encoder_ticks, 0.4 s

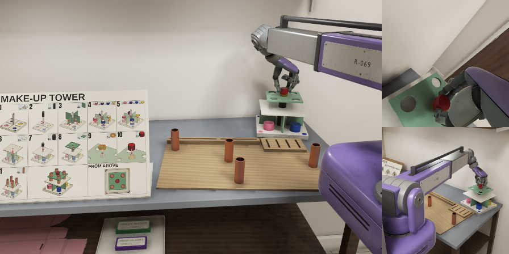R joints -8 88 243 -36 -92 98, 786 -6 171, 2 1 -100, 1 -100 -1, 22, tips 15 28 122, 24 65 123, 6 66 122, -8 28 65, -17 31 57. Torso joints 695. Base. Camera -376 524 538, 91 -13 -39, -14 -99 -1
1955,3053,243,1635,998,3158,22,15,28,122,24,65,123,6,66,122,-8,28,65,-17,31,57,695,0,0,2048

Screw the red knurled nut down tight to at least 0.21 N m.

1958,3054,273,1654,894,3280,23,15,27,122,24,66,123,6,67,122,-8,28,65,-16,31,58,695,0,0,2048
